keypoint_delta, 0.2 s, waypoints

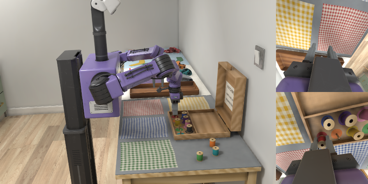R 175 718 1626, 0 100 0, 1 0 -100, 26. L 95 622 1834, 0 100 0, -100 0 0, 42. Base. Camera 762, -2 34 94, 100 5 0

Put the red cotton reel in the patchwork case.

R500508499501500496501500506 L500500500 B500500500
